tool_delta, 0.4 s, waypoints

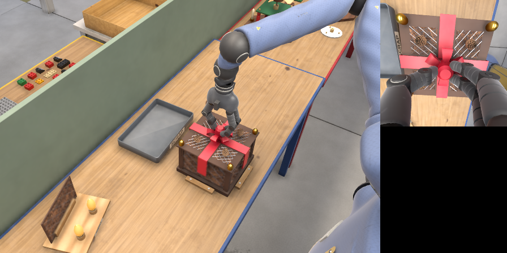R 127 948 917, 0 100 0, 85 0 -52, 21, tips 0 -22 176, 15 21 177, -15 22 178. Base. Camera 1161, 2 72 70, 100 -2 0

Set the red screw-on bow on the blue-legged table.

R500500478500500500485t500514494i500490496m500489496 B500500500
